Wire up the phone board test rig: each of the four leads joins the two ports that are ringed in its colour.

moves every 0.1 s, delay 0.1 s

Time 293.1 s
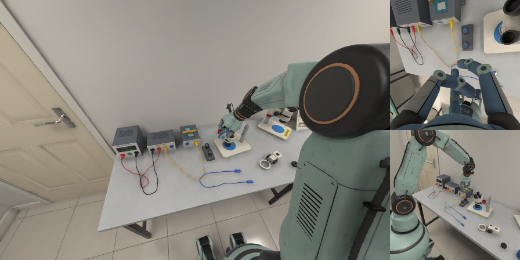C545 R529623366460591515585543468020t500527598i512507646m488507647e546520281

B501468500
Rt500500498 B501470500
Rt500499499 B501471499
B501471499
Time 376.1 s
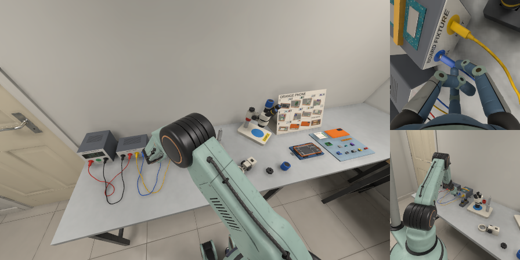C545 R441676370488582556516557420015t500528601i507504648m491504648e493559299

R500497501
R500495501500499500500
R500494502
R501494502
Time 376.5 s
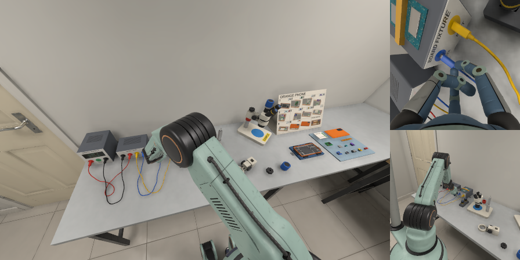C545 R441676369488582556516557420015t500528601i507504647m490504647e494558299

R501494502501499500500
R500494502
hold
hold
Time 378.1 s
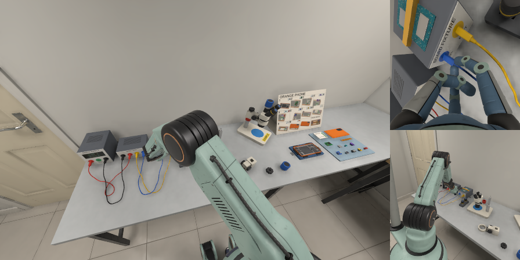C545 R441673371488582556518557420015t500528601i514498647m496500645e494556299

Rt500500501i480504491m505503495
Rt500500502m506504495
Rm510498493
Ri485497492m517493489
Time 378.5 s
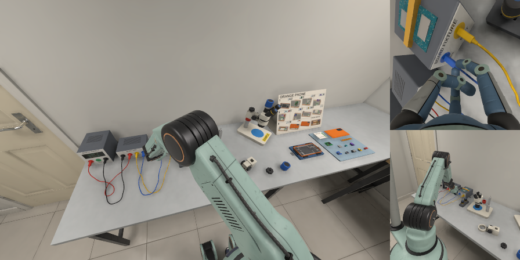C545 R441673371488582556518557420016t500528602i509505646m492506645e494556299

Ri485498492
Rt500500499
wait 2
R499500503
R498500504
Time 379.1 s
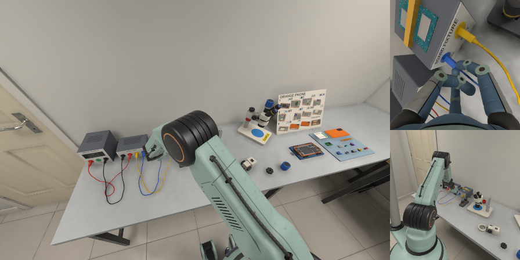C545 R441673371487582556518558420016t500528602i509506646m492506645e495557299

hold
hold
R499499503
hold
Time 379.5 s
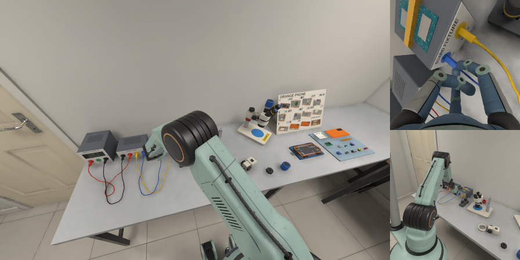C545 R441673371488582556518557420017t500528602i509507646m492507645e494557299

R499500503
R499500502t500499499
R500500498i490498495m510495494
R501500495
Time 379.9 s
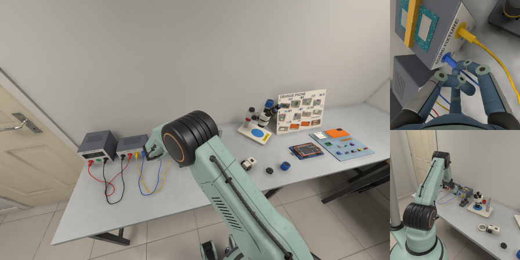C545 R441673371488582556518557420017t500528601i509507646m492507645e495557299

R501500495t500500498
Ri491501497m511499495
Rt500500498i491502497
R500500498
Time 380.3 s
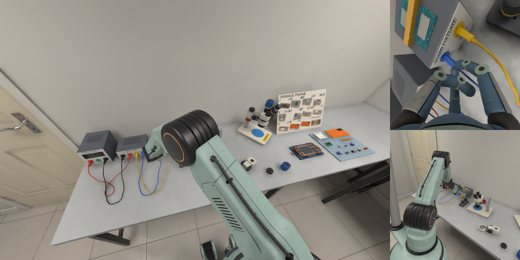C545 R441673370487582556518558420014t500527599i509504646m492504644e495556298

Rt500500501i503502500m497502500
hold
Ri503502500m496502500
Rt500500499i503502500m496502500
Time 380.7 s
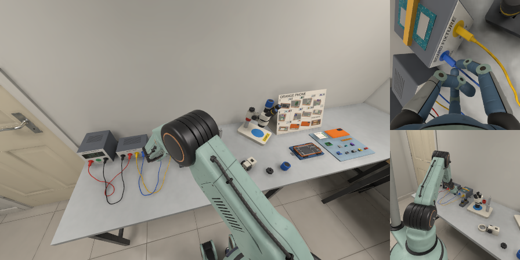C545 R441673370487582556518558420018t500527600i511505646m490505644e495556298

Ri501501500m497502501
Rm499501502
Rt500499499i499500501m501500501
Rt500500499m501500501
hold
Rt500500501
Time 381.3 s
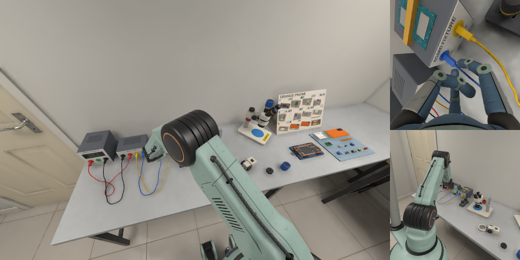C545 R441673370487582556518558420021t500527598i512507647m488507646e495556298

hold
Rt500501502
Rt500501502
Rt500501503
R500501500500499500500t500500501
R500501501
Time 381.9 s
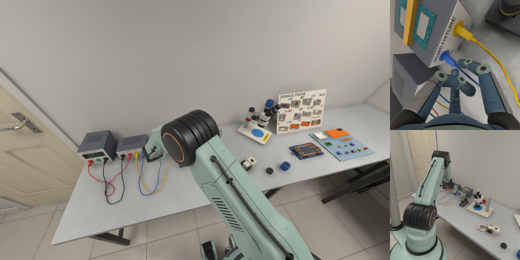C545 R441673370487582556518558420021t500528601i512507647m488507646e495556298

hold
hold
hold
Rt500501501i495497500m505497500
hold
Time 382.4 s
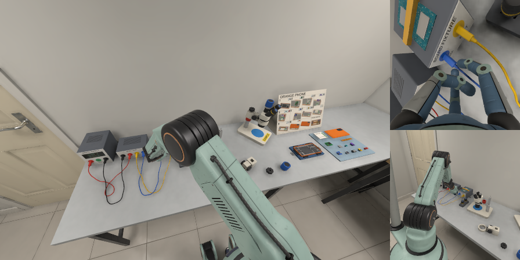C545 R441673370487582556518558420021t500528601i512506647m488507646e495556298

hold
Ri496498499m504498500
Ri493498497m506497499
Ri491497496m508497498
Rt500499499i489496495m510496497
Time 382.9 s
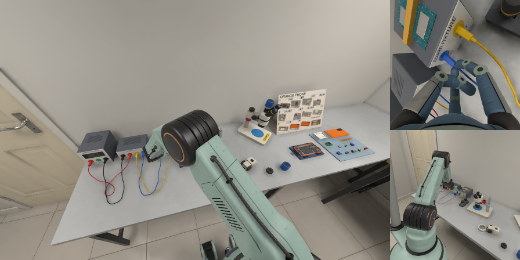C545 R441673370487582556518558420017t500529602i509505648m491505648e495556298

Ri488496494m511496495
Ri486495493m512496494
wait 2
R499500504
R499500507
R499500507
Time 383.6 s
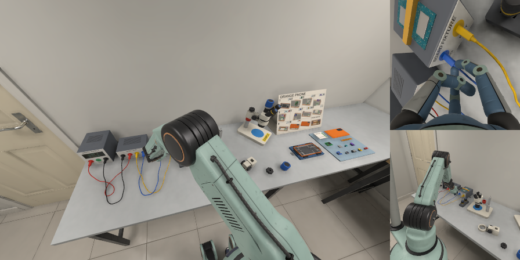C545 R441673370487582556518557420015t500528601i509504648m492504648e495556298

R499500505t500501502i498498498m502498497
Rt500501500i497496497m502497496
Rt500500499i496494495m502495496
Ri494491494m506493494
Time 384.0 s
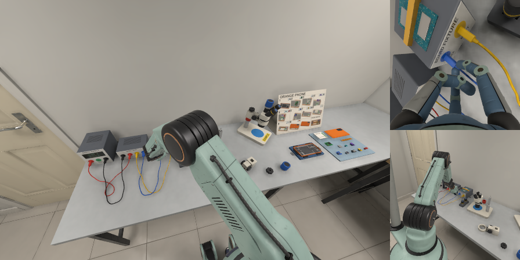C545 R441673371487582556518557420018t500528602i509507648m490507648e495556299

R499500503i493490494m508491494
R499500506t500500501i492489495m511491494
R498500509
Ri498500501m503500501
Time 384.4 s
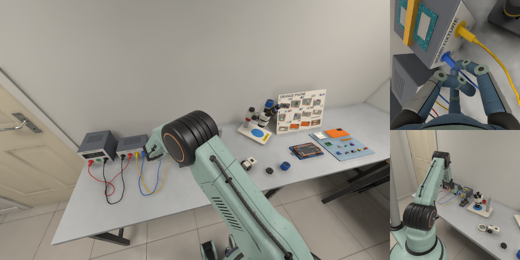C545 R441673371487582556518557420016t500528600i508504646m490504646e495557299

Rt500500501i495499501m504499502
Ri493498500m506497501
Ri491492498m507492499
Rt500500499i489486494m508486495
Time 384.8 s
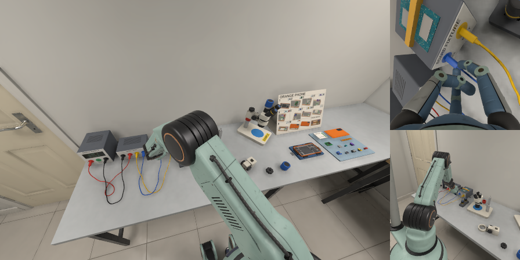C545 R441673372487582556518557420020t500528602i509510649m492510649e495557299

Rt500500498i490487492m507487493
Ri490487492m507487493
hold
Rt500500501i490488493
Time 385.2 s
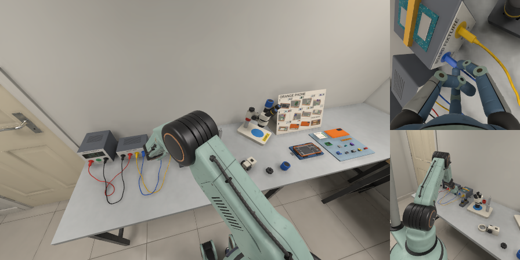C545 R441673372487582555519557420018t500528601i509508649m491507649e494557299

hold
Rt500500502
hold
hold
hold
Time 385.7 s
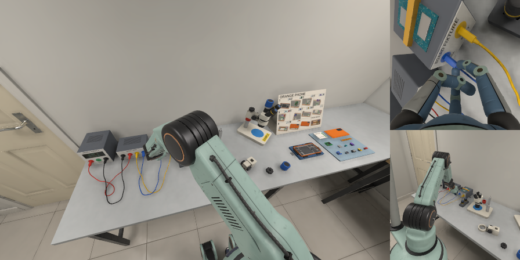C545 R441673372487582555519557420018t500528602i509507649m491507649e494557299

hold
hold
R498499511
R497499514
hold
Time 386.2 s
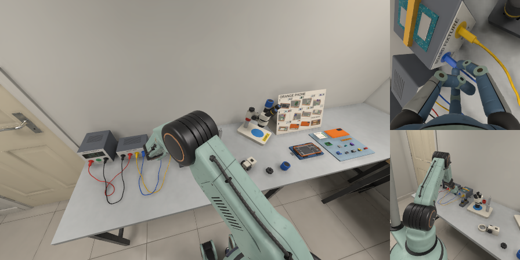C545 R441673372487582555519557420018t500528603i509507649m491507649e495557300

hold
R497501511501500500500
hold
hold
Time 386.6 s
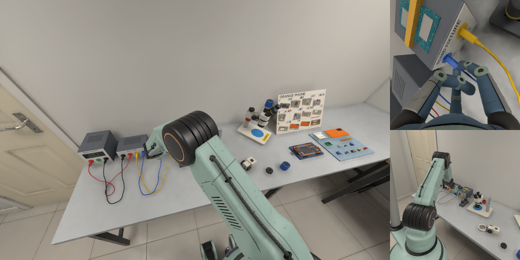C545 R440673373487583555519556420021t500528603i509510649m491510649e494557300

R497501514
R496500517
Rt500500499
hold
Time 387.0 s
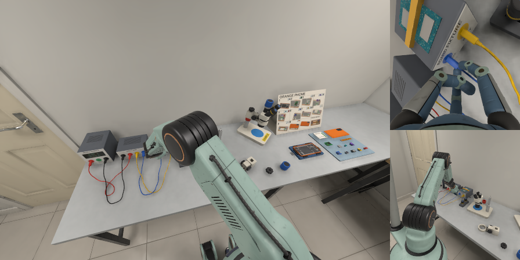C545 R440672373488583555519556419022t500528603i509512649m491511649e494558301

hold
R497501512
R498501510t500500501
R498501508
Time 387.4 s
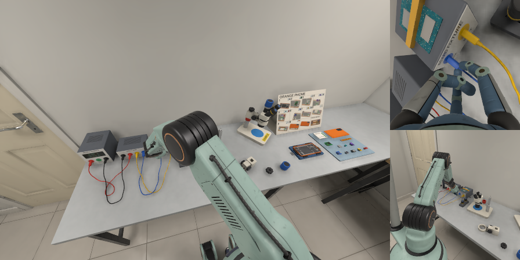C545 R440672373488583554519556419024t500528602i509513649m491512649e494557300

R498500507
R499499505
R499499504
hold
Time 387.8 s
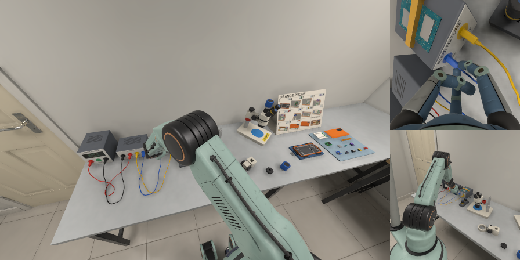C545 R441672372487583555519556420020t500528603i509509649m491509649e495557299

hold
hold
R499500504t500499499
R500500501i494493496m505493497
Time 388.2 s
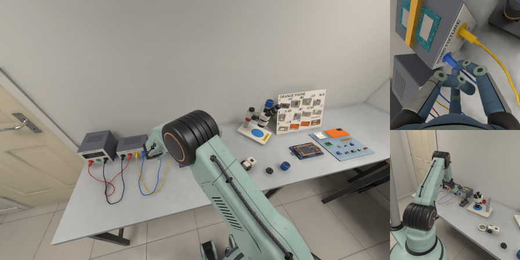C545 R441672372487582555519557420018t500528603i509507648m491507649e495556299

R500501499t500500498m505495497
R500501497i494496497
R500500498m506497497
Rt500499499
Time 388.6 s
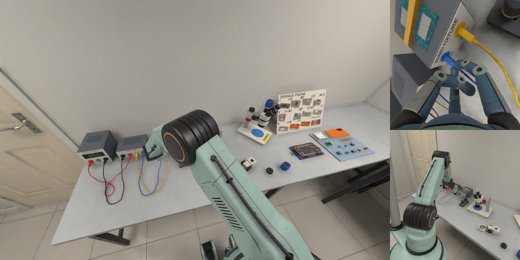C545 R441672370487582556519557420016t500528601i509504648m490504648e495556298

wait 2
Rt500500498i502501500m498501500
Ri503502500m497502500
Rt500500499i503502500m497502500
hold
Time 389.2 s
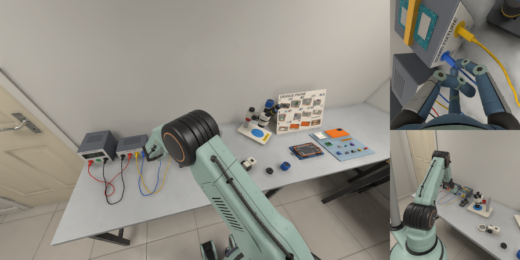C545 R441672370487582556519557420017t500527598i510504648m489504648e495556298

Rt500500502m500501500
Rt500501502i500501499m501501499
Rt500501501
Rt500500498i500501499m500501499
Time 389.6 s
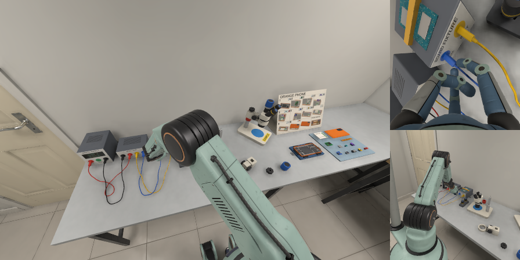C545 R441672370487582556519557420020t500527599i512505648m488505648e495556298

Rt500499499
Ri500501500
Rt500499499
Rt500500499
R500499499
R502490494t500501501
R503480488
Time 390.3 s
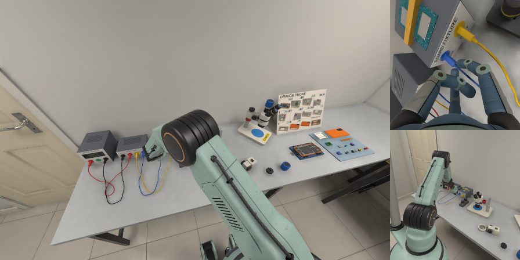C545 R441672370487582556519557420020t500527598i512506647m488506647e495555298

R506469483499501500500t500501502
R511461480497503499500t500500501
R517459483493507499500t500499499
R521460486489510498500t500499500
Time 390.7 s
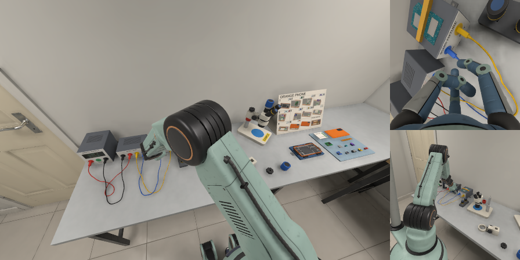C545 R444660363488583555517556419020t500528600i512506647m488506647e500544292

R524459487487511498500t500499499
R523461487487511499500t500500499
R519467489489510499500
R515475492491508499500
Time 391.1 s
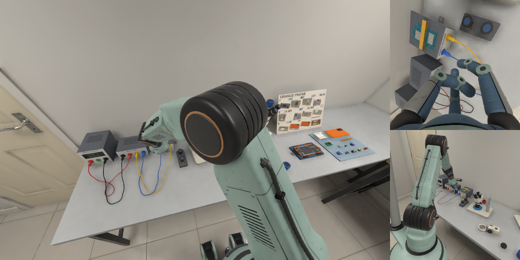C545 R454643357497591542505542409020t500527598i512506647m488506647e509533286

R508487496495504500500t500500501
R502495499498502500500
Rt500501502
hold
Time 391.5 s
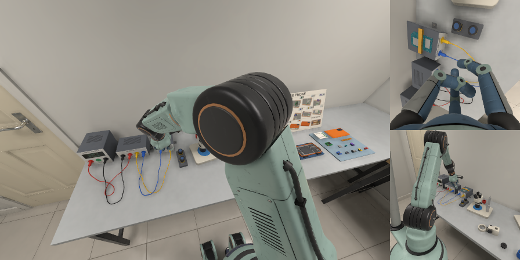C545 R458636355500594534498534406020t500527599i512506647m488506647e513530284

Rt500497507i503502500m497502500
Rt500495512
Rt500495512i508505503m492505503
Rt500495509i508505503m492505503
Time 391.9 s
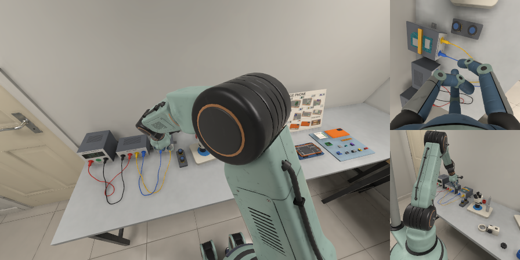C545 R458636355501594534498534406021t500525606i513507647m487507647e513530284

Rt500494510i508505503m492505503
Rt500493511i508505502m492505502
Rt500492511i508505502m492505502
Rt500491511i508505502m492505502
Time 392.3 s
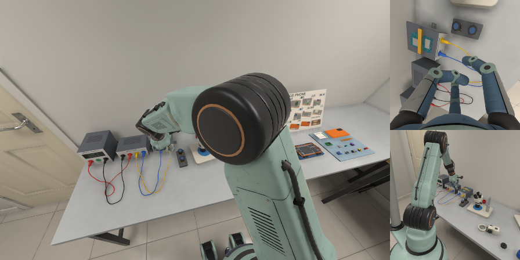C545 R458636355501594534498534406031t500518619i523513650m477513650e513530284

Rt500491510i508505501m492505501
Rt500490510i508505501m492505501
Rt500489510i508505501m492505501
Rt500489509i508505501m492505501
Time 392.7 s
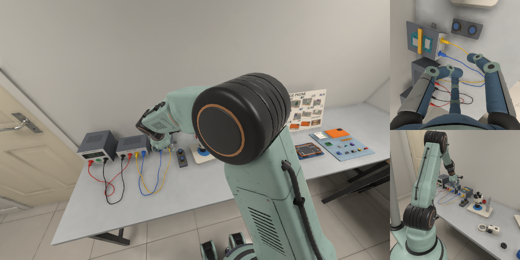C545 R458636355501594534498534406038t500507633i532519652m468519652e513530284

Rt500488508i509504500m492505500
R501500500t500487507i509504500m491505500
R502499501499504500500t500487507i509505500m491505500
R503498501499508500500t500486506i508505499m491505499
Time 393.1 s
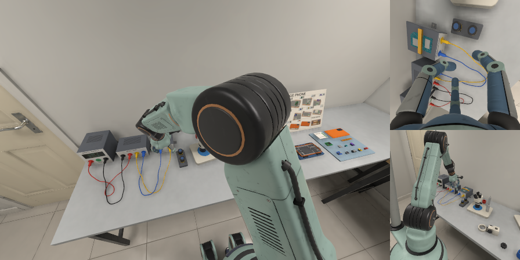C545 R458636355501594534498534406054t500492644i542524653m458525653e513530284

R504499501499510500500t500486505i508505499m491505499
R504499501499509500500t500489503i508505499m492504499
R502499501499506500500t500488502i508505498m492504498
Rt500488502i507504498m493504498
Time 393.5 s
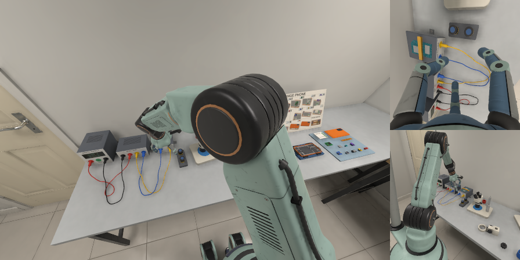C545 R460635355505594532486533407081t500475651i552530652m448530652e512530284

Rt500488501i506504498m494504498
Rt500488501i507504498m493504498
R501499500500502500500t500488501i507504498m494504498
R506497501498515500500t500488500i506503498m494503498
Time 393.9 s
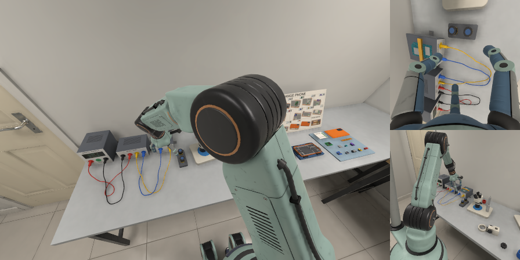C545 R460635355505595532484532407103t500461653i560535650m440535650e512531285

R511494503497529501500t500488500i505503498m495503498
R514493504496535502500t500488499i504502498m496502498
R515493504496536502500t500488499
R515492505496536502500t500488498
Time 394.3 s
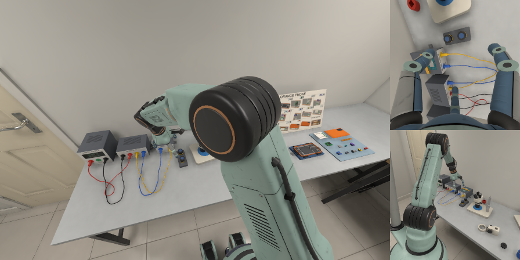C545 R464633356514596525451528417123t500445653i566538648m434538648e512532286

R514492505497536503500t500488498
R514493505497536503500t500488497
R515493504498535504500t500489497
R515493504499536504500t500492497
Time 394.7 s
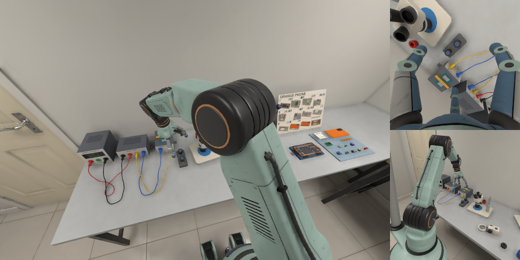C545 R471630358519598510414522455135t500430651i568539647m433539647e512535291

R516493504499537504500t500493497
R515493505499536505500t500497498
R516493505500535505500
R516493505501536504500t500501500
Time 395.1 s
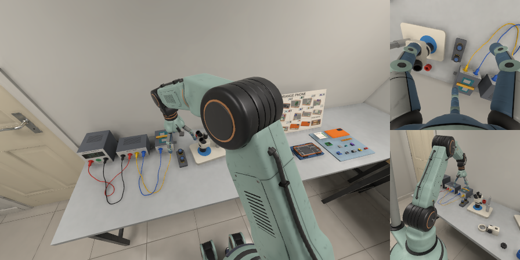C545 R478627359515599499401515507141t500421647i568539647m432539647e517534293

R516495506501536503500
R517497509501536502500
R518499512501536501500
R519499513501537501500
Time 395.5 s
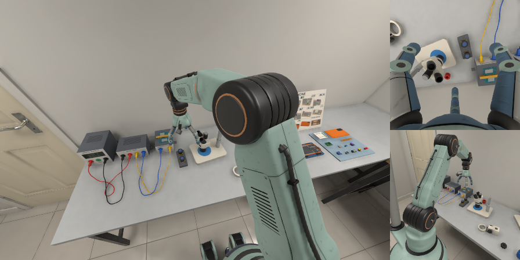C545 R484624362508600495415510551140t500422647i568539647m432539647e521533294

R519500512501536501500
R518500512502536501500
R518500513502536500500
R518499513502536500500
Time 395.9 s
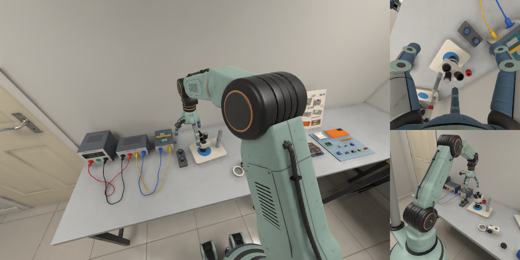C545 R493624368503600494461507592140t500422647i568539647m432539647e526533296

R518499513502536500500
R519499513502537500500
R519500513502537500500
R518500513502536499500
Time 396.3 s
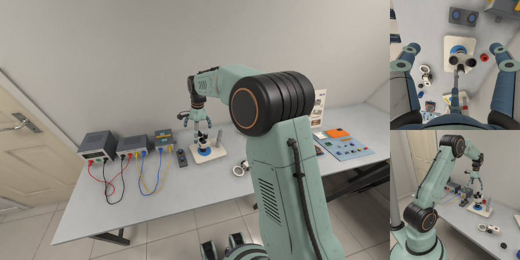C545 R501624373500600496515504599140t500422647i568539647m432539647e529534298

R518500513501536499500
R518500512501537499500
R517501512502537498500
R513505510501536498500
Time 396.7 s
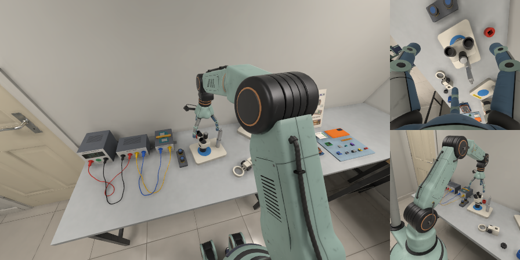C545 R509624379499600498565502576140t500422647i568539647m432539647e532535300

R509509506501535499500
R505511503500530500500
R502510501500522500500
R500507500500512500500
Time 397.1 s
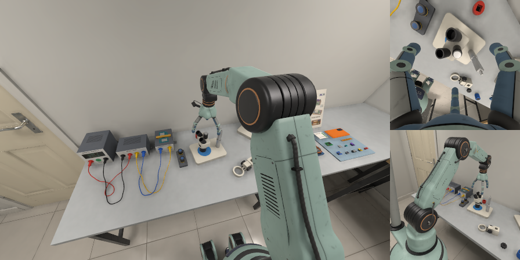C545 R513627382500600500594500535140t500422647i568539647m432539647e533536302

hold
hold
hold
R500507501
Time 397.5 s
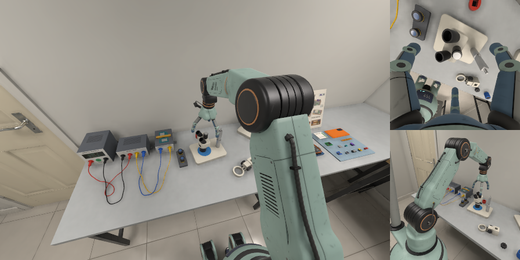C545 R513629382500600500597500525140t500422647i568539647m432539647e533537302

R501514501501499500500
R501518501
R501518501500499500500
R500521501
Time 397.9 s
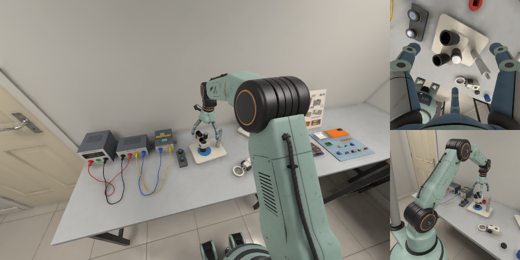C545 R513634382500600500597500526140t500422647i568539647m432539647e533538303

R500525501
R500526500
R501526500
R500527500
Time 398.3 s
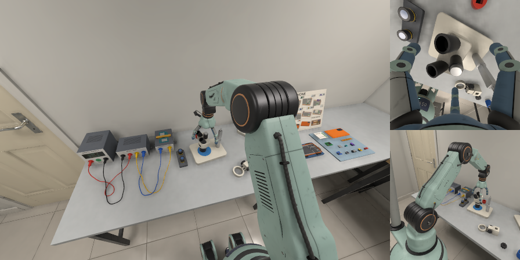C545 R513645383500600500596500526140t500422647i568539647m432539647e532542307

R500525500
R500515500
hold
hold
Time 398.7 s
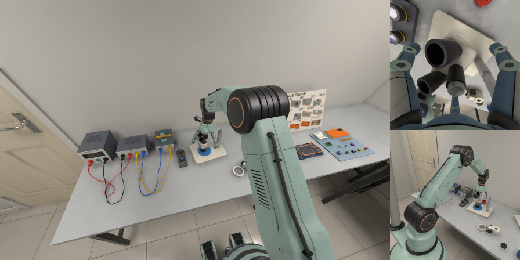C545 R513654383500600500596500526140t500422647i568539647m432539647e532546310

hold
Rt500507501i491495502m509495502
Rt500526506i478488505m521488505
Rt500532505i478488504m521488504
Rt500532503i479488502m521488502
